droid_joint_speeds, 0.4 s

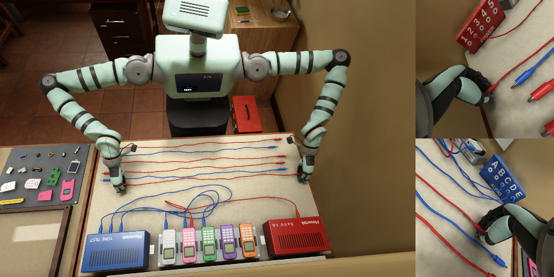R joints 40 92 -47 129 62 -63 85, 453 -325 11, 0 0 -100, 100 -1 0, 10, tips 13 29 103, 20 51 104, 5 52 104. L joints 44 105 -58 120 65 -38 66, 453 414 11, 0 0 -100, -100 0 0, 8, tips 13 -31 103, 19 -51 104, 5 -51 104. Torso joints 200. Base. Camera 777 -40 892, -51 7 -86, 8 100 4

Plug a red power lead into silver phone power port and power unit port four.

[-0.01, 0.03, 0.01, 0.03, 0.00, 0.00, 0.01, 1.00, 0.004, 0.032, -0.011, -0.004, -0.017, -0.006, 0.000, -0.018, -0.006, 0.00, 0.01, 0.00, 0.00, 0.01, 0.01, -0.01, 1.00, 0.003, -0.026, -0.009, -0.002, 0.017, -0.004, 0.000, 0.014, -0.004, 0.000, 0.000, 0.000, 0.000]
